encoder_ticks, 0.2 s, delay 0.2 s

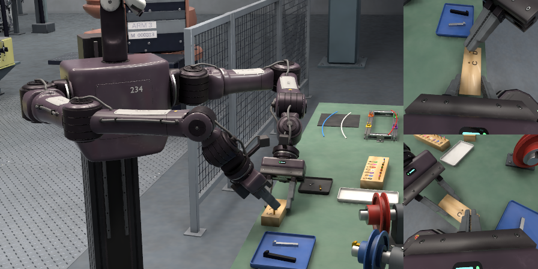R joints 92 -8 -91 52 -53 21 -112, 556 247 904, 1 66 -75, 100 -1 0, 3. L joints 82 90 -86 119 -46 5 -100, 496 291 871, 50 -42 -75, -64 -77 0, 44. Torso joints 608. Camera 1913 -458 1526, -90 35 -28, 37 93 -3
3095,1960,1017,2636,1446,2284,773,3,2977,3073,1069,3406,1528,2108,914,44,608

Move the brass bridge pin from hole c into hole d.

3060,2000,1052,2753,1460,2096,930,0,2976,3067,1067,3403,1519,2106,914,35,607
